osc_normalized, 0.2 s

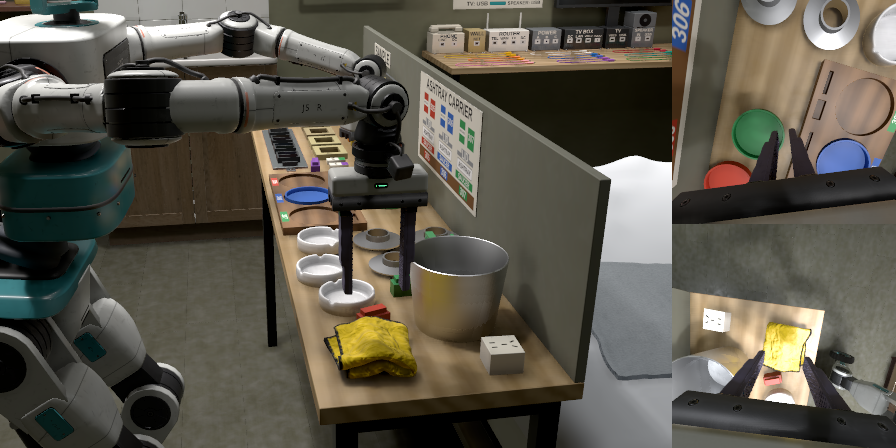R 549 -347 128, 0 0 -100, -100 -9 0, 70. L 605 313 48, 0 0 -100, -87 -50 0, 19. Base. Camera 435 -1337 606, 5 93 -36, 100 -6 0

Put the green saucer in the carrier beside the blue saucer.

[0.000, 0.000, 0.000, 0.000, 0.000, 0.000, -0.09, 0.005, 0.004, -0.044, 0.000, 0.000, 0.000, 0.70, 0.000, 0.000, 0.000]
